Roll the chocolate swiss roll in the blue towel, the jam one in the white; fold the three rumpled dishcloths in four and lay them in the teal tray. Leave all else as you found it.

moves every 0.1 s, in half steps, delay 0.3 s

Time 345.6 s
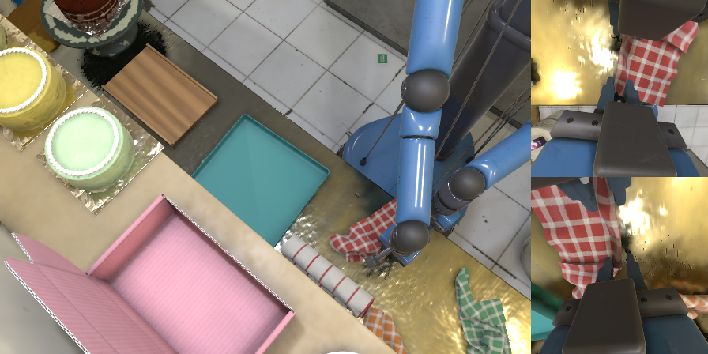C570 R571808301500600500564500423033e579717374 L589807316468591473436500577028e675748375

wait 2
R500490500 L500494500
R500474500 L500484500
R500460500 L500474500
R500450500 L500468502
R498456500 L500470502
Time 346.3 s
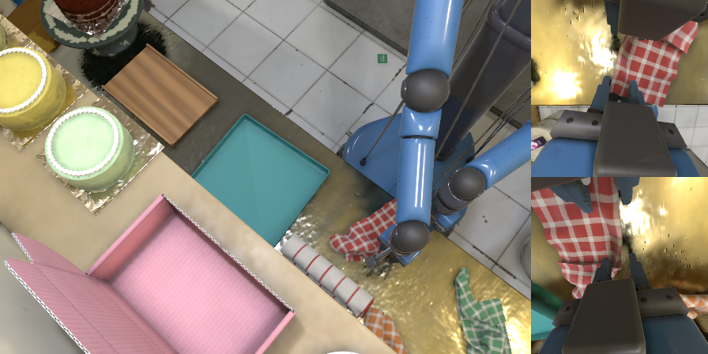C570 R571807301500600500564500423034e579718374 L589807316468591473436500577034e675748375

R496474502498500502500 L500478500
R490488502496502504500 L498488502502502498500
R480494502496504504500 L496496506504504496500
R466496504496504506500 L492500514504506496500
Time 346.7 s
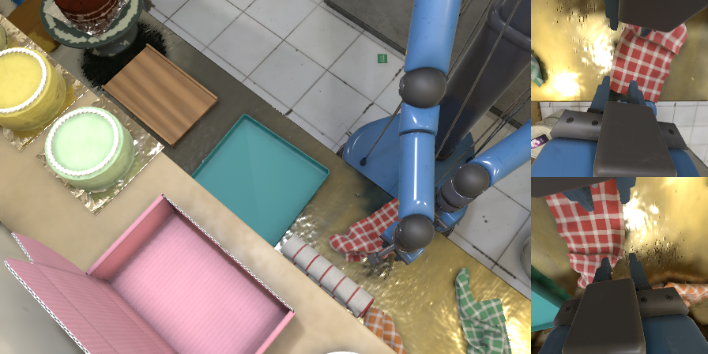C570 R571798301500600500564500423034e579723379 L589800316468591473436500577034e675747375

R456498506496504506500 L488502522504506496500
R448498510496504506500 L484500528502506496500
R440498511496504506500 L482500534502506496500
R436498511496502506500 L478500536504506496500
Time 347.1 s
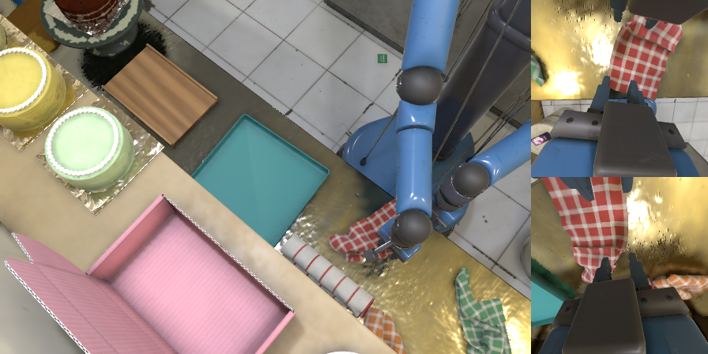C570 R567796301496600497563500422034e578725382 L589799318469592476438500578034e674748374

R436498511496502506500 L478500536504506496500
R444500511496504504500 L482500530
R458500506496502504500 L486500524502504498500
R476498504 L492500516
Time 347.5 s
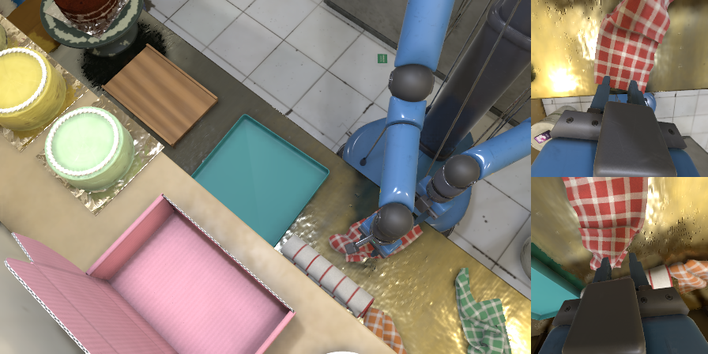C570 R554796304492599494561500420034e574728385 L585799325471594479442500581034e673748372

R490498502
hold
hold
R500500500
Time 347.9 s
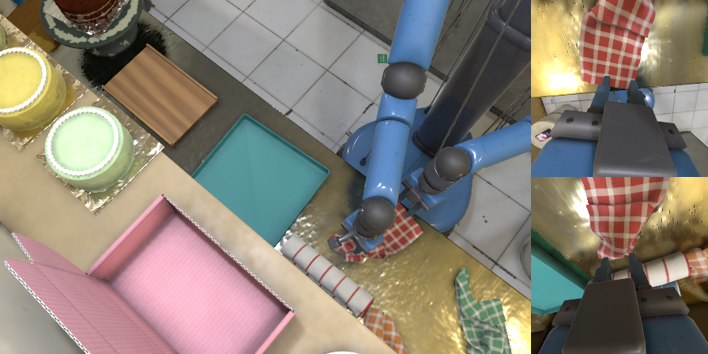C570 R544796305489599492560500420034e571729387 L581799330473594481444500583034e672748371

R492504504500498500500 L498504500
R484510508502494498500 L498510502
R478518510502490498500 L498516502
R474522510502486498500 L498518502
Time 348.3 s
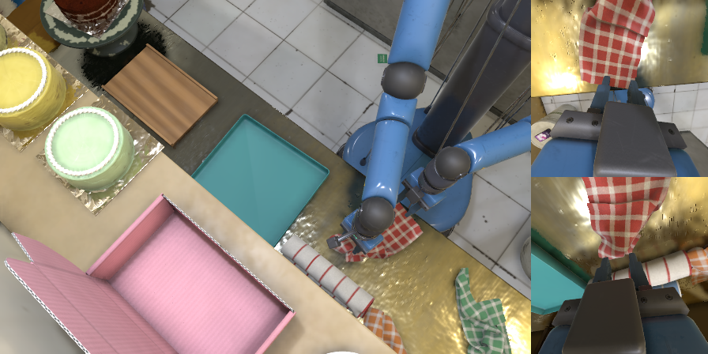C570 R544796305489599492560500420034e571729387 L581799330472594481444500583034e672748371

R476524510502484498500 L496520502
R482526508500486498500 L496520502
R490528506500490498500 L496520504
R494530502502492500500 L498518504
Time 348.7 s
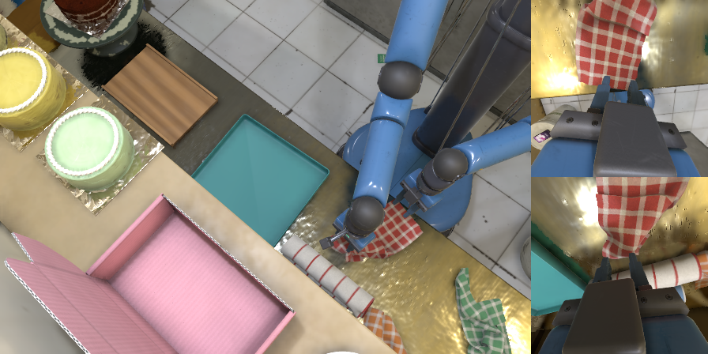C570 R540800307491599493565500424034e568728387 L581803330472594481444500583034e672748371

R496528500 L498518502
R498526500500498500500 L498516502
R500522500 L498512502
R500516502 L498508500
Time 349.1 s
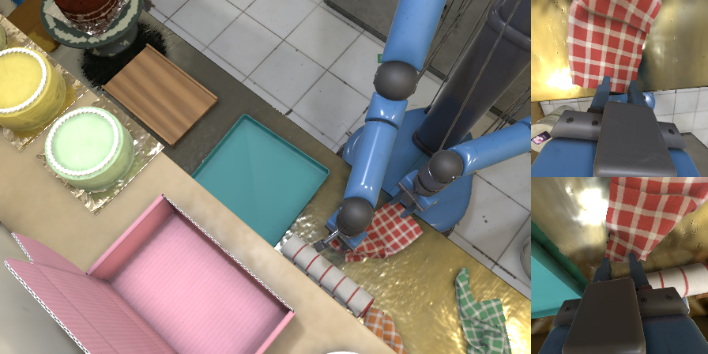C570 R537806309493599493572500430034e566726386 L580807331472594481444500583034e671748370

R500508500 L498504500
hold
hold
hold
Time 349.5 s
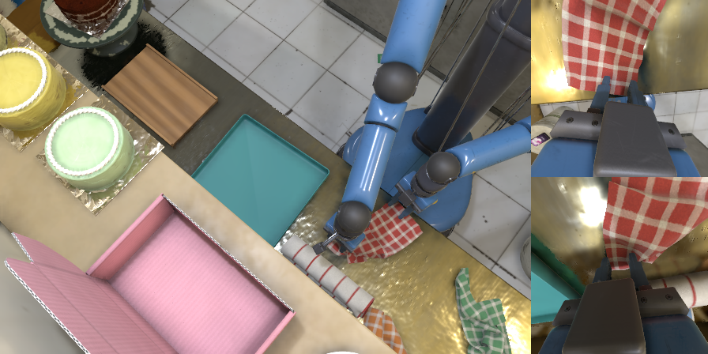C570 R536811309493599493572500431034e565724384 L580810331472594481444500583034e670748370

R502492500
R502484500
R504488494
R506496490
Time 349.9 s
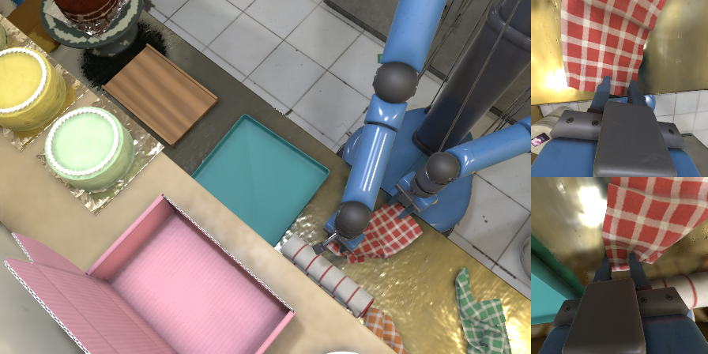C570 R536811309493599493572500431034e565724383 L579810331472594481444500583034e670748370

R506506492
R502514496
hold
R500502500
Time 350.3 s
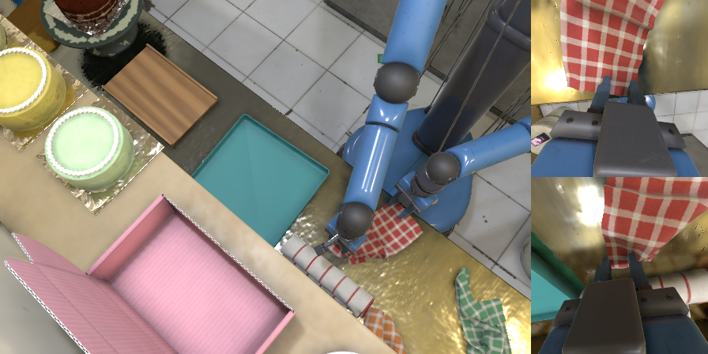C570 R537809307493599493572500431034e566724383 L579810331472594481444500583034e670748370

hold
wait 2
R500502500 L500502500
R500504500 L500504500
R500506500 L498504500
